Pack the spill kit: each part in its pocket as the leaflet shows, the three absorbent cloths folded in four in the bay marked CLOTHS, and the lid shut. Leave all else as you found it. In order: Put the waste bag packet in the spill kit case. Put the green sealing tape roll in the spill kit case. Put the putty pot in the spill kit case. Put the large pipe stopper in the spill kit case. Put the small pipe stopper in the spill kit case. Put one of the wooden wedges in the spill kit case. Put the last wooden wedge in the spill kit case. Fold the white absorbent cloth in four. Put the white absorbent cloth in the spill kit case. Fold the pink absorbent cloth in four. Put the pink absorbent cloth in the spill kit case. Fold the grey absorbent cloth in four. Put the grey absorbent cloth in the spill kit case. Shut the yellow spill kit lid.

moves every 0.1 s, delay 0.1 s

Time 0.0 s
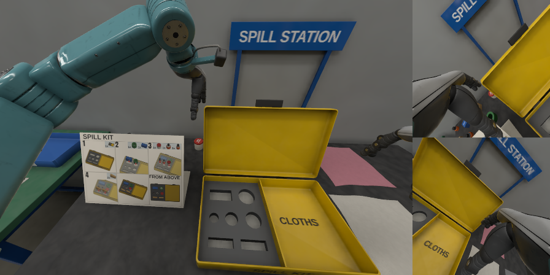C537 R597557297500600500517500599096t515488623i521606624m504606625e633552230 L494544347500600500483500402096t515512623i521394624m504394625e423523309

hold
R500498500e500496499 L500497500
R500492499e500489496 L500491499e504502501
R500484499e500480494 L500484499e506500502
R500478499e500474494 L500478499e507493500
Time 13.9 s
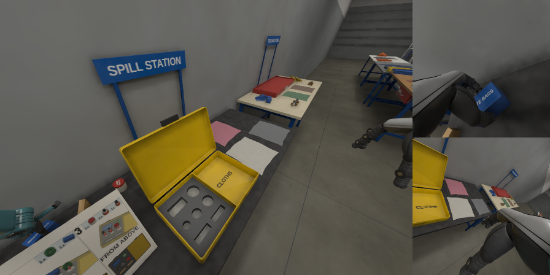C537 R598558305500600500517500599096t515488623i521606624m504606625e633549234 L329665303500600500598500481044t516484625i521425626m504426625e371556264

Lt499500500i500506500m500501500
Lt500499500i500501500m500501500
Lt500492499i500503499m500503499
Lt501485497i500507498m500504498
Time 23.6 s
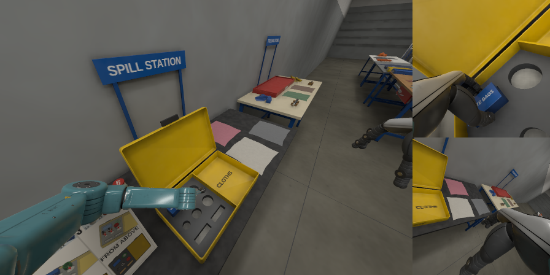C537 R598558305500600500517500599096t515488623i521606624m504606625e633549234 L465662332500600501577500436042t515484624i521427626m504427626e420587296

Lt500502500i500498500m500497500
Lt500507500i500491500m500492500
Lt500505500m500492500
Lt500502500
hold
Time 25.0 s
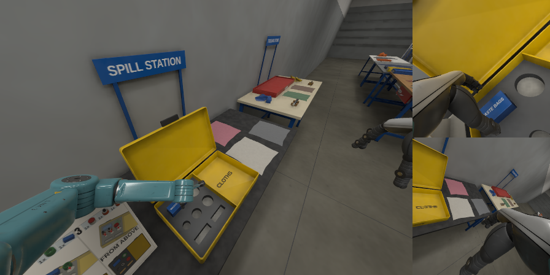C537 R598558305500600500517500599096t515488623i521606624m504606625e633550234 L465648333501600500574500433086t515504625i521402626m504402626e415582298

L492451505500512501500e479471505
L491451506499513500500e478471502
L490451506499514500500e477471499
L489452506499516500500e476471496
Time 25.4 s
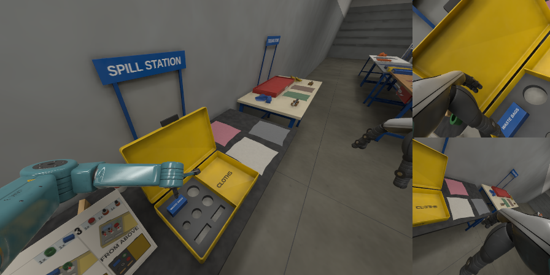C537 R598558305500600500517500599096t515488623i521606624m504606625e633550234 L461626335500600500562500422088t515505625i521402626m504402626e406570300

L489454506500517500500e475472493
L488459504500517500500e477475490
L488465503500517500500e477477487
L488472501500517500500
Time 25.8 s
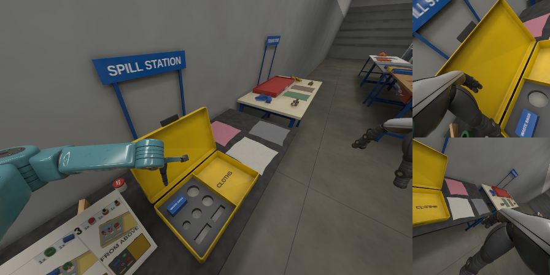C537 R598558305500600500517500599096t515488623i521606624m504606625e633549234 L456607337500600500541500409088t515505625i521402626m504402626e395558298

L488478500500517500500
L488484500499518500500
L488488499499518500500
L488491498500517500500
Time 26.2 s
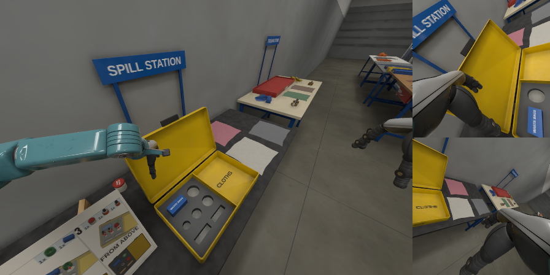C537 R598558305500600500517500599096t515488623i521606624m504606625e633550234 L451597337500600500516500401088t515505625i521402626m504402626e385551290

L488493498500517500500
L488493498500517500500
L487493498500518500500
L487494497500518499500
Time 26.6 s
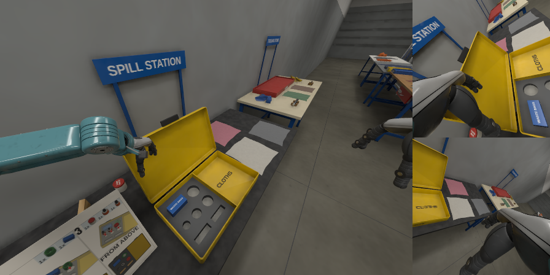C537 R598558305500600500517500599096t515488623i521606624m504606625e633550234 L446593336499600500490500400088t515505625i521402626m504402626e377548280

L487494497500517499500
L488493497500517500500
L488493498500518500500
L488493498499518500500
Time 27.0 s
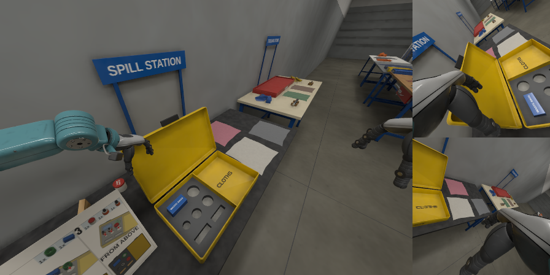C537 R598558305500600500517500599096t515488623i521606624m504606625e634550234 L441590335500600500465500406088t515505625i521402626m504402626e372545271

L487493498499517500500
L488493498500517500500
L488493498500518500500
L488493498500518500500
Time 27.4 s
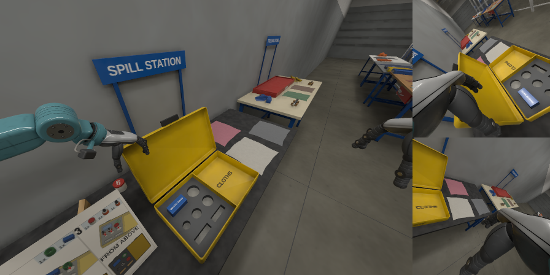C537 R598558305500600500517500599096t515488623i521606624m504606625e633550234 L436587334500600499442500419088t515505625i521402626m504402626e370543265

L488494498500518500500
L487494496500517500500
L485494493500517500500
L478496483500514500500
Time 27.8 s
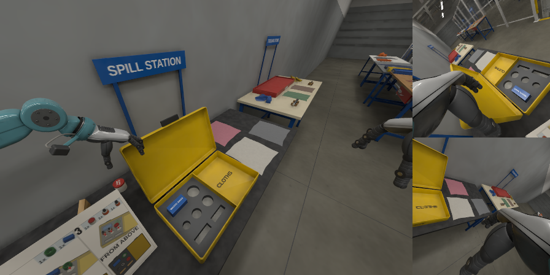C537 R598558305500600500517500599096t515488623i521606624m504606625e633549234 L430585333500600500423500437088t515505625i521402626m504402626e369542262

L470502474500510500500
L466516478500506500500
L465530489
L465537496499501501500
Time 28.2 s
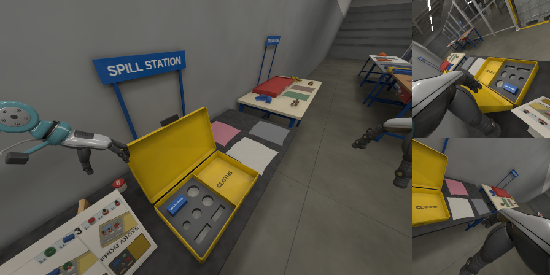C537 R598558305500600500517500599096t515488623i521606624m504606625e633550234 L419586325500600500414500450088t515505625i521402626m504402626e366540251

L465538498500501501500e498503491
L466538497500501500500
L466537496500501500500
L468540496
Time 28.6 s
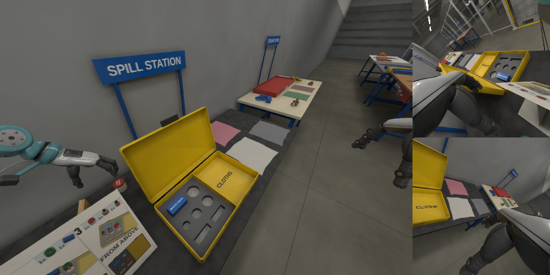C537 R598558305500600500517500599096t515488623i521606624m504606625e633550234 L404602323501600500413501451088t515505625i521402626m504402626e366540247

L471542498500501501500
L475544498
L480546498
L484548498
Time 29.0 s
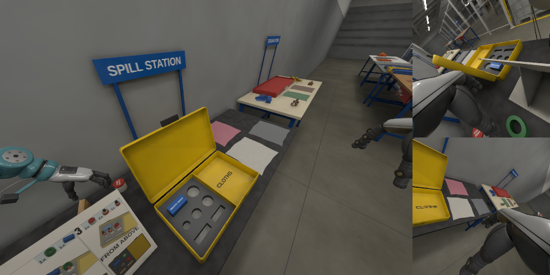C537 R598558305500600500517500599096t515488623i521606624m504606625e633550234 L392620322500600499412500452088t515505625i521402626m504402626e366542249

L488548499
L493541499
L497532500
L499522500
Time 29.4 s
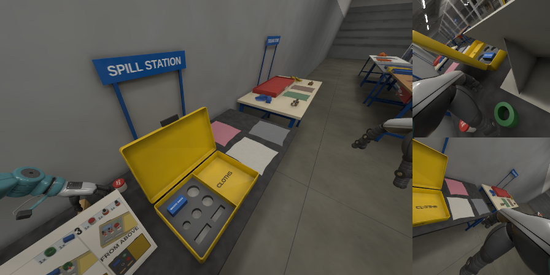C537 R598558305500600500517500599096t515488623i521606624m504606625e634550234 L386640321500600499412500452088t515505625i521402626m504402626e368547258

L500514500
L500506500
L500502500500501500500
hold
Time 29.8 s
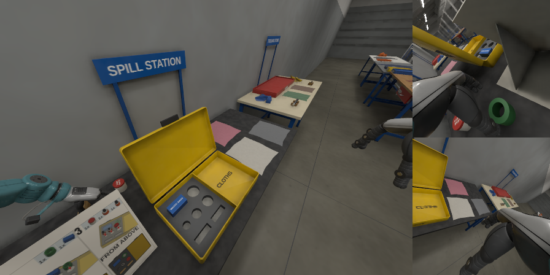C537 R598558305500600500517500599096t515488623i521606624m504606625e633550234 L386646321500600500412500452088t515505625i521402626m504402626e369550262

hold
L500502500
L500505500
L500510500
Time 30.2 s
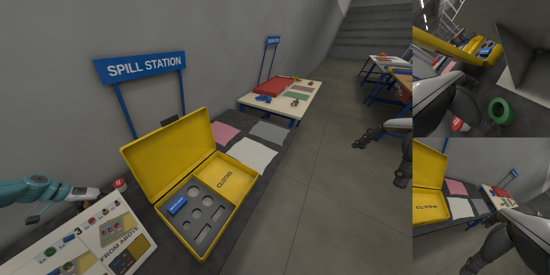C537 R598558305500600500517500599096t515488623i521606624m504606625e633550234 L386647321500600499412500453088t515505625i521402626m504402626e369550262

L500515500
L501520500
L500522500
L500522500501500500500
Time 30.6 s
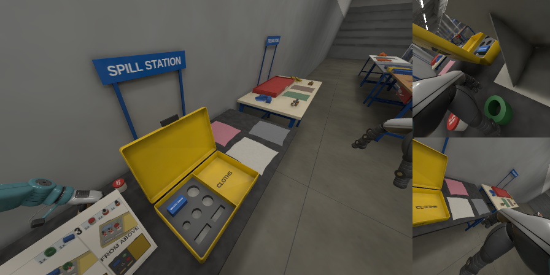C537 R598558305500600500517500599096t515488623i521606624m504606625e633550234 L386653321500600499412500453088t515505625i521402626m504402626e371554265

L501522500
L501519499
L500515499
L500510500
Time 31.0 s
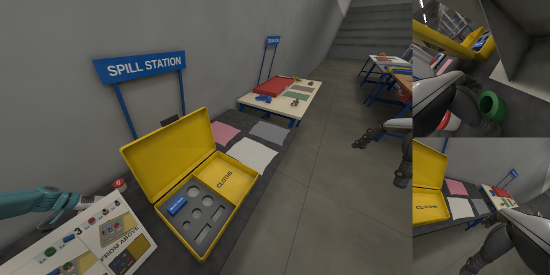C537 R598558305500600500517500599096t515488623i521606624m504606625e633550234 L386662321500600500412500453088t515505625i521402626m504402626e373560268

L500506500
hold
L500501500
hold
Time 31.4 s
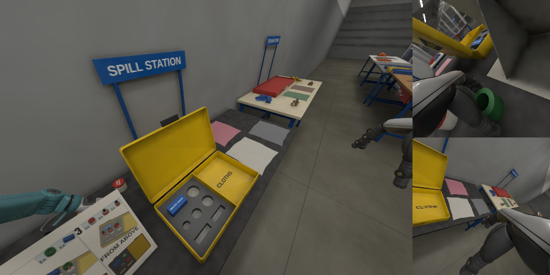C537 R598558305500600500517500599096t515488623i521606624m504606625e633550234 L386665321500600500412500453088t515505625i521402626m504402626e374563269

hold
Lt500498500i500502500m500502500
Lt500495500i500504500m500504500
hold
Lt500496500i500504500m500504500
Lt500496500i500504500m500504500
Lt500496500m500504500
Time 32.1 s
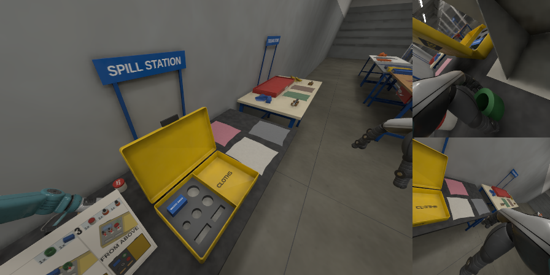C537 R598558305500600500517500599096t515488623i521606624m504606625e633550234 L386665321500600500412500453078t515499625i521407626m504406626e374563269

Lt500496500i500504500m500504500
Lt500496500i500504500m500505500
Lt500496500i500504500m500505500
Lt500496500i500504500m500505500
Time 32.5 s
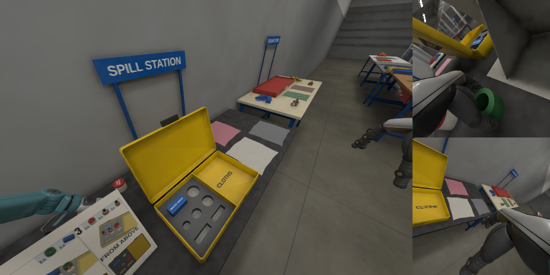C537 R598558305500600500517500599096t515488623i521606624m504606625e633550234 L386665321500600500412500453068t516495625i521412626m504411626e374563269

Lt500496500i500504500m500505500
Lt500496500i500504500m500505500
Lt500496500i500504500m500506500
Lt499500500i501500500m500501500
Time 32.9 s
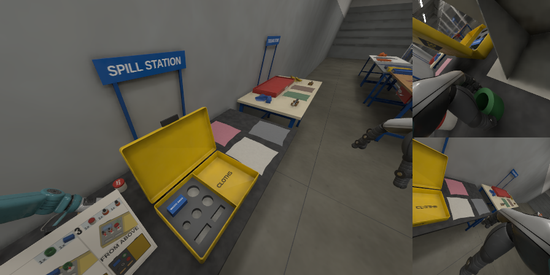C537 R598558305500600500517500599096t515488623i521606624m504606625e633550234 L386665321500600500412500453059t516491625i521416626m504418626e374563269

Lt500493500i500503500m500502499
Lt500487499i500507499m500503498
Lt501483498i499509499m500505498
Lm500505499
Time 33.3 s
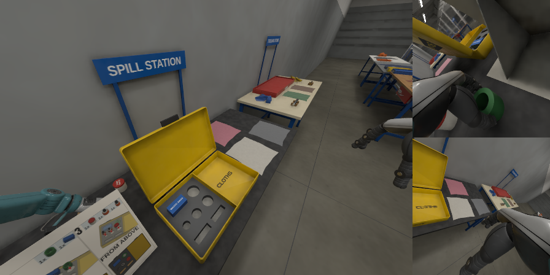C537 R598558305500600500517500599096t515488623i521606624m504606625e633550234 L386665321500600500412500453057t515490625i521417625m504418625e374563269

Lt501484498i500511499m500507499
hold
hold
L500494499
L500487499e494492491
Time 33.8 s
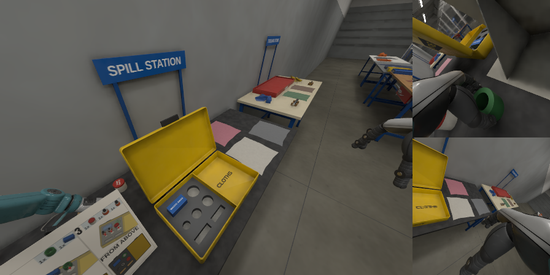C537 R598558305500600500517500599096t515488623i521606624m504606625e633550234 L386665321500600500412500453056t515489624i521418625m504419625e374563269

L500476500
L501465500
L503455502
L505451501
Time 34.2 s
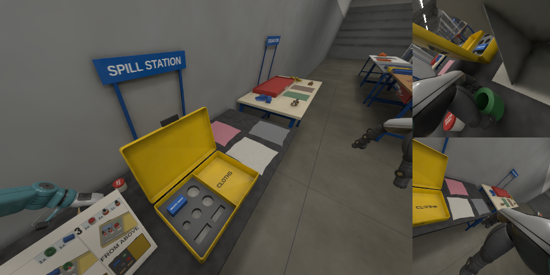C537 R598558305500600500517500599096t515488623i521606624m504606625e634550234 L387653321500600500412500453056t516489624i521418625m504419625e371556264

L507449501
L508449502
L509449503
L511450503
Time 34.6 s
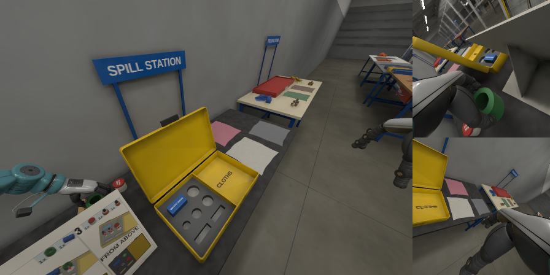C537 R598558305500600500517500599096t515488623i521606624m504606625e633550234 L390631322500600501412500453056t516489624i521418625m504419625e367544256

L513450503
L514451503
L515451504
L517452504
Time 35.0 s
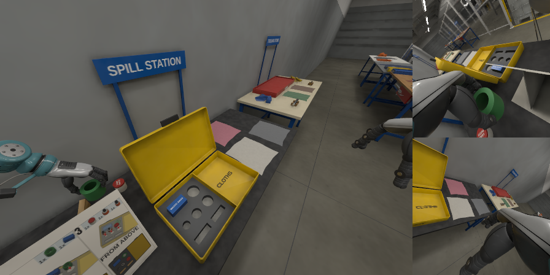C537 R598558305500600500517500599096t515488623i521606624m504606625e633550234 L395610323500600500412500453056t516489624i521418625m504419625e366537249

L521454503
L527457502499502500500
L534463502499503500500
L541470503500504500500
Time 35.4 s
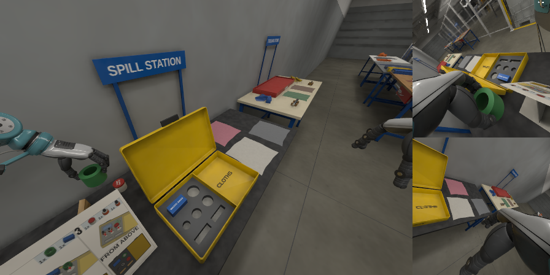C537 R598558305500600500517500599096t515488623i521606624m504606625e633550234 L405591324499600500411499454056t516489624i521418625m504419625e366534247

L546478502500505500500
L549484502500504499500
L550489504500501499500
L549494507500498500500
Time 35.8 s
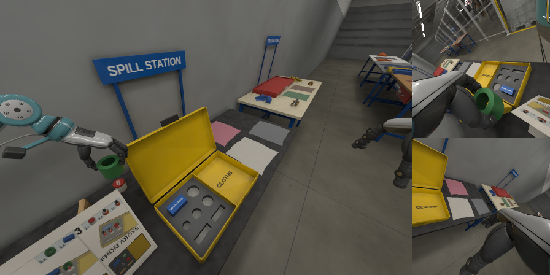C537 R598558305500600500517500599096t515488623i521606624m504606625e633550234 L425582325499600500409499459056t516489624i521418625m504419625e367539255

L543501511500491499500
L534507515500485499500
L523511515500483500500
L516512515501483500500
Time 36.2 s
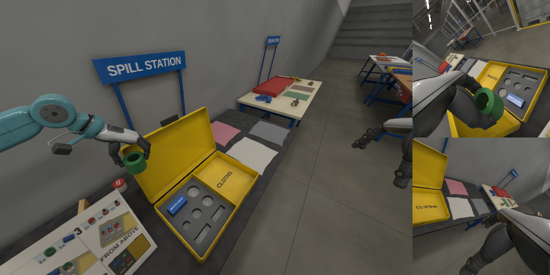C537 R598558305500600500517500599096t515488623i521606624m504606625e633550234 L442583330499600499416499446056t516489624i521418625m504419625e371547268

L513513515501482499500e506505512
L512514515500482499500
L512513515500482500500
L512513515500482500500
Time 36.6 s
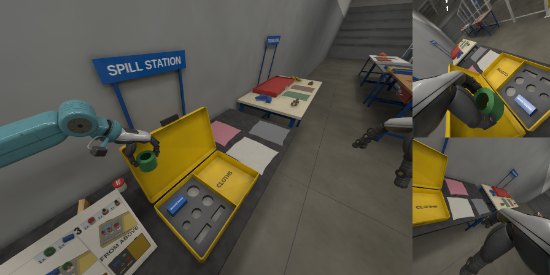C537 R598557305500600500517500599096t515488623i521606624m504606625e633549234 L447589337500600499433499426056t516489624i521418625m504419625e374550274

L513512515501482500500
L513512516501482500500
L514515515501482500500
L517520515500482500500
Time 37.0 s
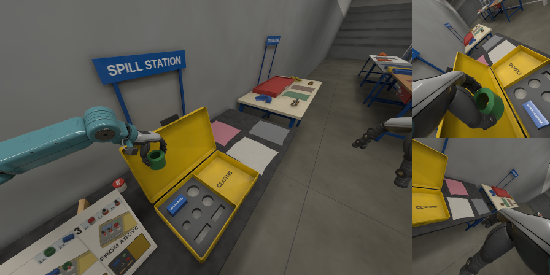C537 R598557305500600500517500599096t515488623i521606624m504606625e633549234 L453594344500600500455500411056t516489624i521418625m504419625e380555282

L522527514500483500500i498511499m501506499
L526533513500484500500
L528538511501487500500
L530541507501490501500
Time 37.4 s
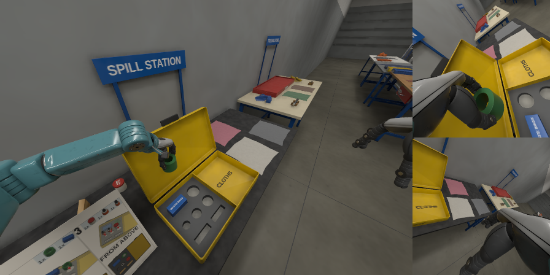C537 R598557305500600500517500599096t515488623i521606624m504606625e633549234 L462606350500600499478499402056t516489624i520418625m504419625e390564291

L530542504500493501500
L529542503500495500500
L527544503501496500500
L524546502501497500500
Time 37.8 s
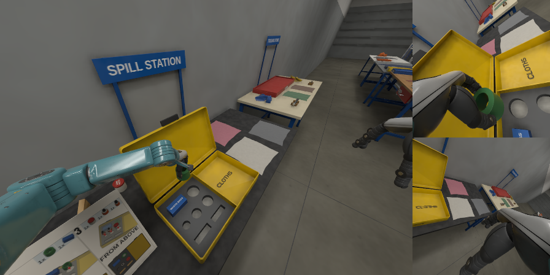C537 R598557305500600500517500599096t515488623i521606624m504606625e633549234 L475624352499600499488499401056t516489624i520418625m504419625e404576296

L519547501500498500500e523520498
L514548501500498500500e520518496
L508542501e515516495
L504534500e510513494
